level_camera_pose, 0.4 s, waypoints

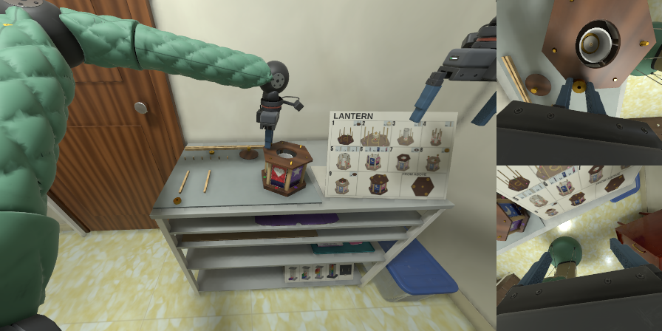R 430 127 349, 0 100 0, 99 0 -16, 110. L 73 285 534, 0 100 0, -27 0 -96, 25. Base. Camera 447, 0 59 81, 100 0 0
R608532337500600500599500484110 L518571384500600500473500404025 B500500500

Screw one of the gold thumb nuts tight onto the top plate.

L518572384500600500461500408020
